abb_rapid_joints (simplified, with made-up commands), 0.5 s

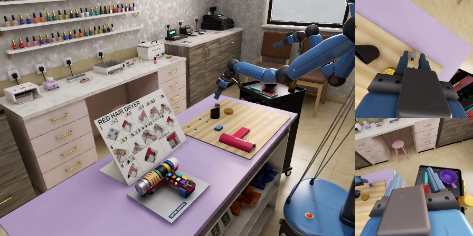R joints 5 8 142 0 -88 0, 553 -257 345, 88 -8 -47, -9 -100 0, 68. L joints -7 41 55 -11 -74 29, 746 176 85, 38 14 -91, 36 -93 0, 31. Torso joints 722. Base. Camera -46 1514 730, 57 -68 -46, -78 -63 -4
T_ROB_R: MoveAbsJ [4.8,8.2,142.1,-0.4,-88.4,0.3], v10, fine, tool0;
T_ROB_R: g_MoveTo 67.7;
T_ROB_L: MoveAbsJ [-7.0,40.8,54.5,-11.2,-74.0,28.9], v10, fine, tool0;
T_ROB_L: g_MoveTo 30.7;
Set_torso [722.4];
Set_base [0.0,0.0,0.0];

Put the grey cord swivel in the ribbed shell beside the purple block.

T_ROB_L: MoveAbsJ [-7.4,41.1,51.9,-11.8,-71.9,30.0], v30, fine, tool0;
Set_base [0.0,-0.1,0.0];
